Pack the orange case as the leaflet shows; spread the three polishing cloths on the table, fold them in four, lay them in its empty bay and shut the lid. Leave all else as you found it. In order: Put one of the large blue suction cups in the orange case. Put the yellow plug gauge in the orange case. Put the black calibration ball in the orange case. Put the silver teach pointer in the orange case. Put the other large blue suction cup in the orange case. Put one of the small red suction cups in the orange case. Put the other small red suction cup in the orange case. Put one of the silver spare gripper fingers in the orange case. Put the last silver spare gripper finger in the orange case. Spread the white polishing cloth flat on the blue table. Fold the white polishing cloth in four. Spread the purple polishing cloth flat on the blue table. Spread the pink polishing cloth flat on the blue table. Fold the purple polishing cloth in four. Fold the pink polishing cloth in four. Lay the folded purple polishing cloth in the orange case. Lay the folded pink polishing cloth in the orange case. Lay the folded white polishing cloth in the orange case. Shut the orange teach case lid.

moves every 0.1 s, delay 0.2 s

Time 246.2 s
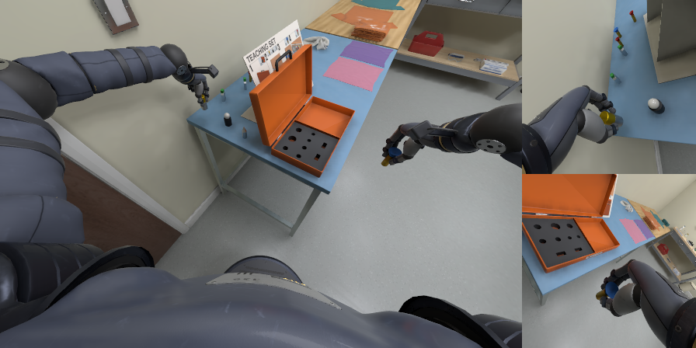C557 R588598326500600500506500600010t515531624i525557626m506555625r490543556l478542551e637551238 L440610403492600501491501400018t515470624i524438625m506436626r490457557l478458552e396545314 E509557

L520498453499505500500
L527499456499506500500
L531500459499507500500
L533500461500507500500
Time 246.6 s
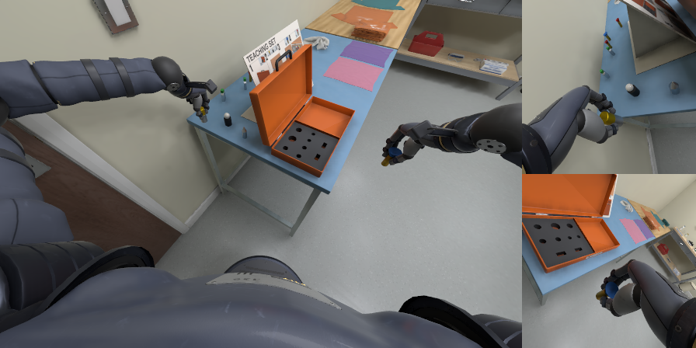C557 R588598326500600500506500600010t515531624i525557626m506555625r490543556l478542551e637551238 L444609383492600502485501401018t515470624i524438625m506436626r490457556l478458551e386543305 E509557

L534500462500506500500e506496505
L534500462499506500500e508494507
L535500462499507500500e510496509
L535500463499507500500e515498512
